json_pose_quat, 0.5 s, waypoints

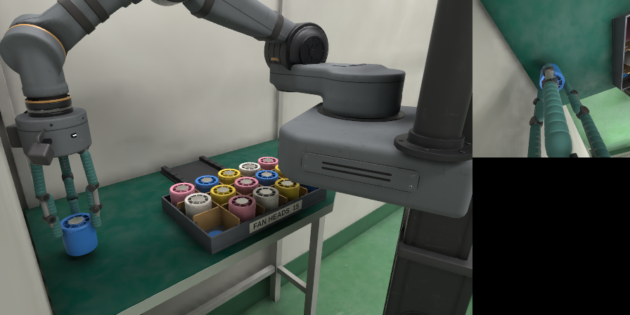R 467 344 81, 0 0 -100, -3 -100 0, 56. Base. Camera -38 618 389, 48 -80 -36, -86 -51 -1
{"arm": {"position": [0.467, 0.344, 0.081], "rotation": [0.000, -1.000, 0.013, 0.001], "gripper": 0.056}, "base": [0.000, 0.000, 0.000]}

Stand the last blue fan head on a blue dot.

{"arm": {"position": [0.424, 0.306, 0.135], "rotation": [-0.002, -0.997, 0.081, 0.003], "gripper": 0.049}}
